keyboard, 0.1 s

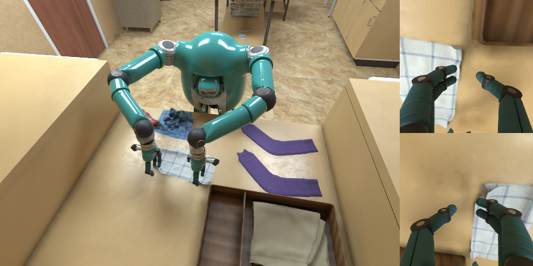R -244 811 477, -3 99 -15, 21 15 97, 36, tips 0 -27 146, 12 26 147, -12 26 147. L -44 809 424, -3 99 -16, -21 -16 -96, 35, tips 0 27 146, 12 -25 147, -12 -26 147. Base. Camera 878, -4 77 64, 100 5 0

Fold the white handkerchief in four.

R> a1 L> r1 x1
